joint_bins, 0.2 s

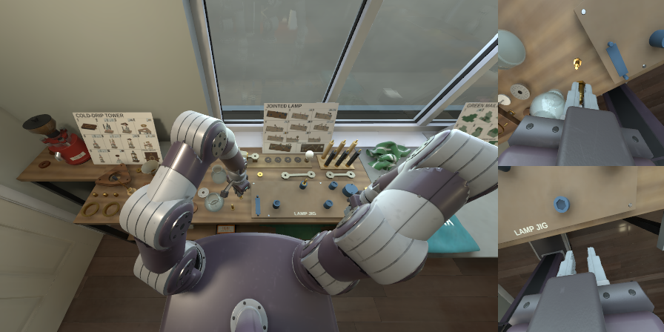R joints 50 6 43 107 0 24 -47, 253 -421 150, 0 0 -100, -5 -100 0, 26. L joints -25 24 32 104 -2 20 -17, 367 46 111, 0 1 -100, -70 -72 -1, 11. Torso joints 780. Base. Head 0 54. Camera 14 -1 816, 58 0 -81, 0 -100 0

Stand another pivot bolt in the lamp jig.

128 128 128 128 128 128 128 69 104 129 120 119 126 144 145 0 128 128 128 128 128 128
